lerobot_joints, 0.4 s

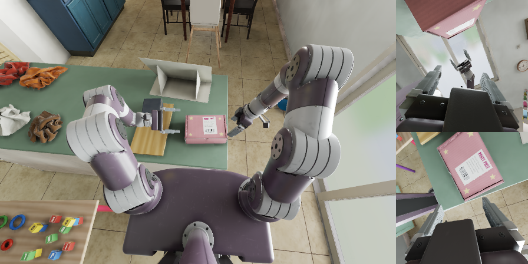R joints 9 25 26 107 44 35 -122, 397 -148 183, -3 41 -91, 96 -25 -14, 94. L joints 26 37 62 65 -111 -88 160, 407 125 196, 10 -99 -14, 81 0 58, 94. Torso joints 766. Base. Head 3 62. Camera 7 4 843, 47 2 -88, 5 -100 0
{"right_j1.pos": 8.5, "right_j2.pos": 25.1, "right_j3.pos": 25.9, "right_j4.pos": 107.3, "right_j5.pos": 44.0, "right_j6.pos": 35.5, "right_j7.pos": -121.9, "right_grip.pos": 100, "left_j1.pos": 25.7, "left_j2.pos": 37.2, "left_j3.pos": 61.5, "left_j4.pos": 64.7, "left_j5.pos": -111.2, "left_j6.pos": -87.9, "left_j7.pos": 159.6, "left_grip.pos": 100, "t1.pos": 766.2, "forward.pos": 0.0, "left.pos": 0.0, "turn_left.pos": 0.0, "pan.pos": 2.9, "tilt.pos": 62.0}

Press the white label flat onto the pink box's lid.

{"done": true}
